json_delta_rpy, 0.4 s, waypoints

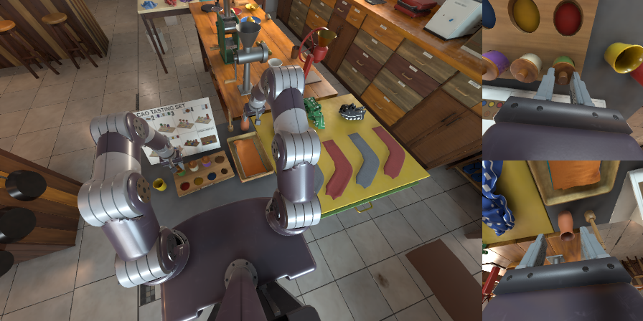R 602 -264 190, 35 -1 -94, 1 100 0, 66. L 473 184 81, 1 0 -100, 1 100 0, 32. Base. Camera 7 -20 845, 47 -14 -87, -30 -96 0

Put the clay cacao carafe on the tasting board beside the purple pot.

{"right": {"position": {"x": 0.1, "y": -0.1, "z": -0.1}}, "left": {"position": {"x": -0.5, "y": 3.5, "z": 36.1}, "rotation": {"roll": 0.0, "pitch": -0.1, "yaw": -2.2}}, "base": {"forward": -0.1, "left": 0.0, "turn_left": 0.0}}
